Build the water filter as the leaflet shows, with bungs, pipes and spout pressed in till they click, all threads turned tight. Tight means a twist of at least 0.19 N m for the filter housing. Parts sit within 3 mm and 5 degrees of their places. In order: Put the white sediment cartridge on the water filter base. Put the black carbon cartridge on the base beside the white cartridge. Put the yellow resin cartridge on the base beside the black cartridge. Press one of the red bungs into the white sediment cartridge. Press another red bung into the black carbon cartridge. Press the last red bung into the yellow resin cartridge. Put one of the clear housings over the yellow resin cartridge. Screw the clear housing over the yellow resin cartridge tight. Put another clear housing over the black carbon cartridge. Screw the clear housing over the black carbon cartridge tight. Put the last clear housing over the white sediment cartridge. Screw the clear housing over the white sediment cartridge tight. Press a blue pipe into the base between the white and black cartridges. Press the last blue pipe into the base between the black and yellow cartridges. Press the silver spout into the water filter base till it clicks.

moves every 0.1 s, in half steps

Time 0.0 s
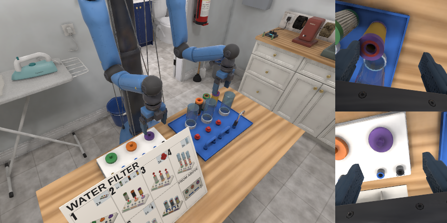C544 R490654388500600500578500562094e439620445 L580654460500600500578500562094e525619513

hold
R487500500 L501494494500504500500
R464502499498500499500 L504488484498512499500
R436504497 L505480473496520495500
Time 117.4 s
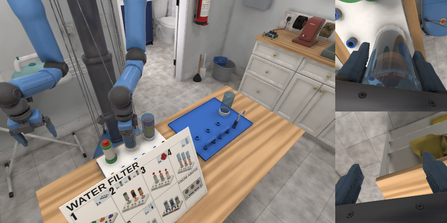C544 R376648365500600500588500547094e372611442 L463656375500600500485500599060e466603454

hold
hold
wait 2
L500498500500544500500
L500500500500588500500
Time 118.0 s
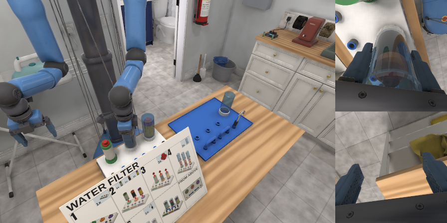C544 R376648365500600500588500547094e372611442 L463656374500600500499500600057e466603454

L500500500500600500500
L502500501500600500500
L502500501500600500500
L500500500500602500500
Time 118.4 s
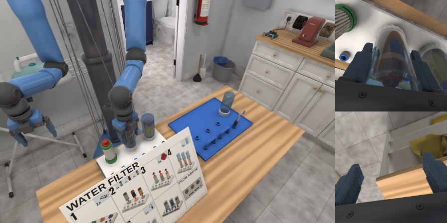C544 R376648365500600500588500547094e372611442 L463656374500600500569500572057e466604454

L500500500500602500500
L500500500500600500500
L500500500502600501500
L500500500502602501500
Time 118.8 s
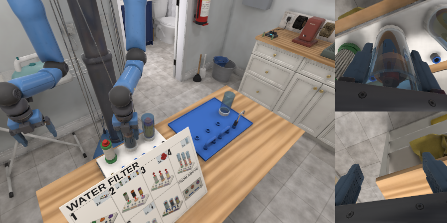C544 R376648365500600500588500547094e372611442 L463656374500600500600500503057e466604454

L500500500500602500500
L502500501500602500500
L502500501500602500500
L500500500500602500500
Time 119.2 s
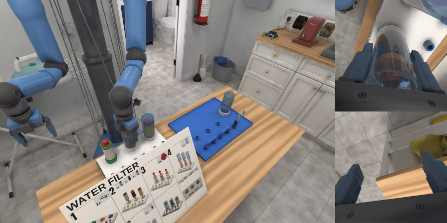C544 R376648365500600500588500547094e372611442 L463656374500600500573500431057e466604454

L500500500500600500500
L500500500500600500500
L500500500500602500500
L500500500500602500500
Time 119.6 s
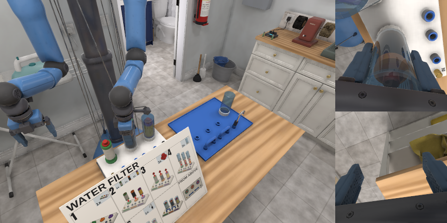C544 R376648365500600500588500547094e372611442 L463656374500600500503500400056e466604454

L500500500500600500500
L502500501500600500500
L502500501500602500500
L502500501500602500500
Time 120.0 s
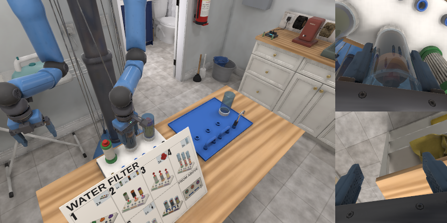C544 R376648365500600500588500547094e372611442 L463657374500600500432500426056e466604454

L500500500500602500500
L500500500500594500510
L500500500500558500509
L502500501500520500500
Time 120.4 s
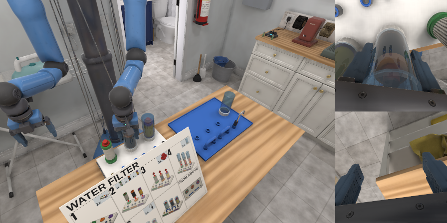C544 R376648365500600500588500547094e372611442 L463657374500600500402500481060e466603454

hold
L499498502500492500500
L497498501500456500500
L500500500500418500500
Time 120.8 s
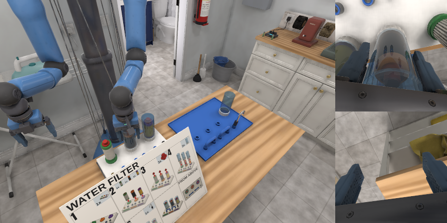C544 R376648365500600500588500547094e372611442 L463657375500600500405500469065e466604454

L500500500500402500500
L500500500500400500500
L500500500500400500500
L500500500500398500500
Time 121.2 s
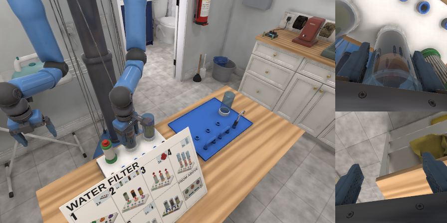C544 R376648365500600500588500547094e372611442 L463657374500600500453500412065e466604454

L500498500501398498500
L500498500501398498500
L500500500500398500500
L499500502500400500500
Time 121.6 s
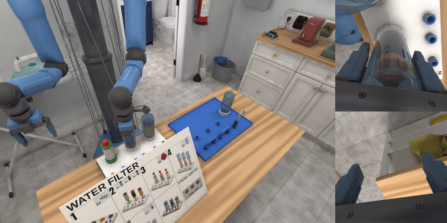C544 R376648365500600500588500547094e372611442 L463657374500600500530500405065e466603454

L499500502500400500500
L500500500500398500500
L500500500500400500500
L500498500500400500500
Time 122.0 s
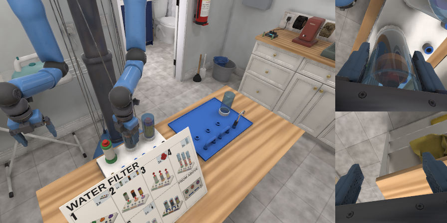C544 R376648365500600500588500547094e372611442 L463657374500600500588500453065e466603454

L500498500500398500500
L500500500500398500500
L500500500500398500500
L500500500500400500500
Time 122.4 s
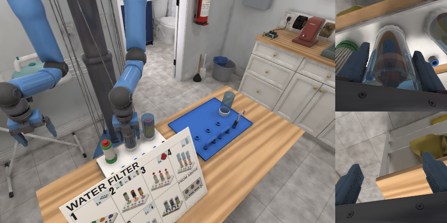C544 R376648365500600500588500547094e372611442 L463657374500600500596500529065e466603454

L500500500500400500500
L499500502500398500500
L499498502500400500500
L500498500500400500500
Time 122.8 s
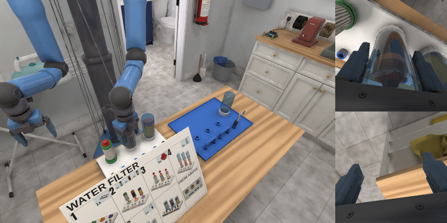C544 R376648365500600500588500547094e372611442 L463657375500600501548500588065e466603454

L500500500500398500500
L500500500500406500500
L500500500500442500500
hold
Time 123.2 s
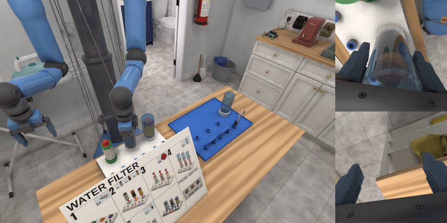C544 R376648365500600500588500547094e372611442 L463657374500600500486499599065e466603454

hold
L500500500498500499487
hold
hold
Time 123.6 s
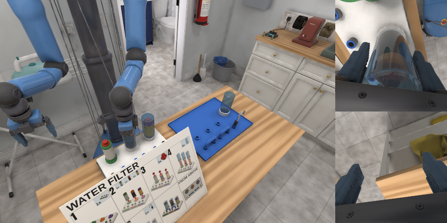C544 R376648365500600500588500547094e372611442 L463657374500600500485500599063e466604454

hold
L500498500
hold
L500498500500500500495
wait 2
L500498500500544500500
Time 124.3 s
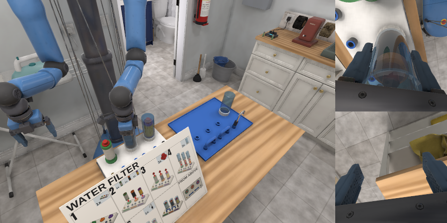C544 R376648365500600500588500547094e372611442 L463657374500600500485500599057e466604454

L500498500500588500500
L500498500500600500500
L500498500500600500500
L500498500500600500500
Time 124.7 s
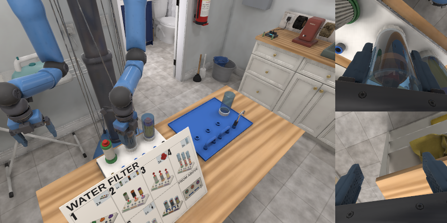C544 R376648365500600500588500547094e372611442 L463657374500600500554500584057e466604454

L500498500500602500500
L499498502500602500500
L499498502500600500500
L499498502500602500500
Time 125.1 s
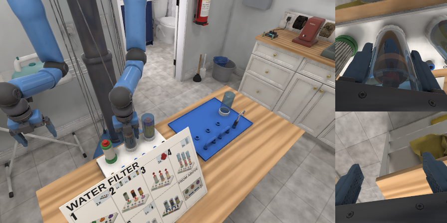C544 R376648365500600500588500547094e372611442 L463657374500600500598500522057e466604454

L502498501500602500500
L502500501500600500500
L502500501500600500500
L502500501500602500500
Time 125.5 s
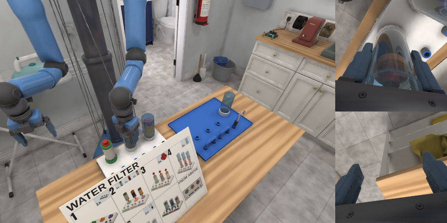C544 R376648365500600500588500547094e372611442 L463657374500600500585500447057e466603454

L502500501500602500500
L502500501500602500500
L502500501500602500500
L502500501500602500500
